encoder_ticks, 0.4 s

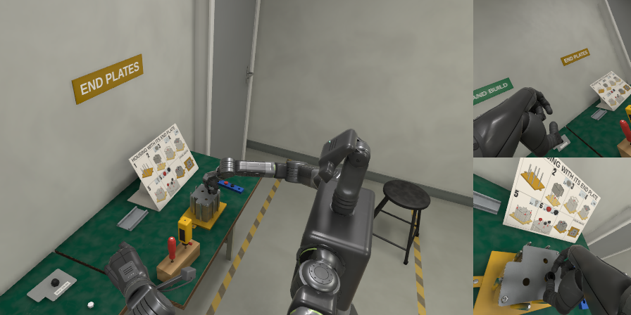R joints 48 47 -49 87 31 -75 62, 564 -365 128, 0 1 -100, 86 -51 0, 7, tips 17 31 107, 18 61 108, 6 45 63, -10 43 56, -22 42 51. L joints 97 94 -83 112 127 -30 -18, 449 341 447, 44 -49 -75, -74 27 -61, 7, tips 18 -31 106, 18 -63 108, 6 -44 74, -10 -40 66, -21 -39 60. Torso joints 377. Base. Camera 39 782 1138, 28 -79 -54, -93 -37 7
2589,2588,1486,3034,2396,1194,2750,7,17,31,107,18,61,108,6,45,63,-10,43,56,-22,42,51,3146,3119,1101,3323,3495,1702,1843,7,18,-31,106,18,-63,108,6,-44,74,-10,-40,66,-21,-39,60,377,0,0,2048

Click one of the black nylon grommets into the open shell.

2581,2586,1484,3031,2390,1203,2754,0,19,49,97,22,43,97,6,44,63,-11,43,56,-22,41,51,3146,3119,1101,3323,3495,1702,1843,7,18,-31,106,18,-62,108,6,-44,74,-10,-40,66,-21,-39,60,377,0,0,2048
